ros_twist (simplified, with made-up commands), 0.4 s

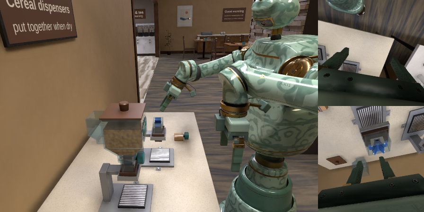R 525 -25 1011, 53 1 -85, -1 100 0, 43. L 324 391 1038, 0 0 -100, 0 100 0, 110. Base. Camera 484 886 1375, 6 -93 -37, -100 -5 -3

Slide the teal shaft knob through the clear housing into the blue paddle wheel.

right_twist: {linear: {x: -0.123, y: -0.156, z: -0.141}, angular: {x: 0.00, y: 0.17, z: 0.01}}
right_gripper: {position: 0.068}
left_twist: {linear: {x: 0.000, y: 0.000, z: 0.000}, angular: {x: 0.00, y: 0.00, z: 0.00}}
left_gripper: {position: 0.110}
cmd_vel: {linear: {x: 0.000, y: 0.000}, angular: {z: 0.000}}
